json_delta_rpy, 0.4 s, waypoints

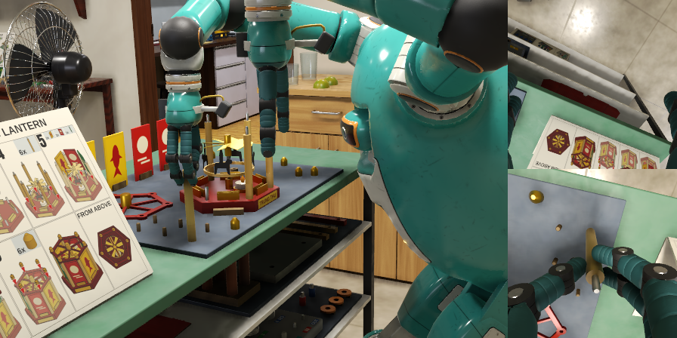R 467 91 129, 1 5 -100, 27 96 5, 6, tips 0 -14 146, 12 8 147, -12 12 147. L 327 354 254, 0 1 -100, 11 99 1, 126, tips 0 75 145, 12 -74 147, -12 -74 147. Base. Camera 355 1257 445, 0 -97 -26, -100 1 -4

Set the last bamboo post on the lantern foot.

{"right": {"position": {"x": 0.2, "y": -0.1, "z": 7.8}, "grip": 0.00, "thumb": {"thumb_x": 0.0, "thumb_y": 11.0, "thumb_z": -4.0}, "index": {"index_x": 0.0, "index_y": -6.2, "index_z": -2.9}, "middle": {"middle_x": 0.0, "middle_y": -6.3, "middle_z": -2.6}}, "left": {"position": {"x": 0.1, "y": 0.0, "z": 0.0}}, "base": {"forward": -0.1, "left": 0.0, "turn_left": 0.0}}
